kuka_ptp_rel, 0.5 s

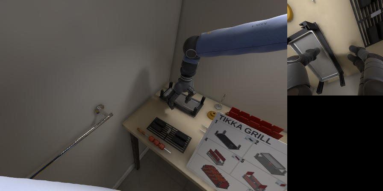R joints 109 6 -117 99 -62 16 42, 705 126 80, -2 1 -100, -77 64 2, 87, tips 0 -58 177, 15 52 178, -15 51 178. Torso joints 701. Base. Camera 129 39 661, 63 36 -69, 50 -87 0

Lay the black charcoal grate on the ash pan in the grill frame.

PTP_REL {A1 -3.36, A2 4.09, A3 7.07, A4 16.62, A5 -3.77, A6 -9.20, A7 51.27}
GRIP(50.8)
SET_thumb({thumb_x 0.0, thumb_y 15.5, thumb_z 0.1})
SET_index({index_x 0.0, index_y -17.7, index_z 0.1})
SET_middle({middle_x 0.0, middle_y -17.3, middle_z 0.1})
